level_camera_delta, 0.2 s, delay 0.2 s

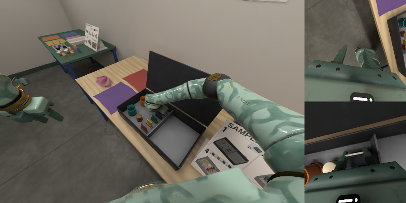R 77 568 434, 37 85 38, 72 -1 -69, 44. L -406 354 222, -2 99 17, 99 0 13, 50. Base. Head -12 48. Camera 614, 0 74 67, 100 0 0

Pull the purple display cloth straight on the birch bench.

R500497500500500500514
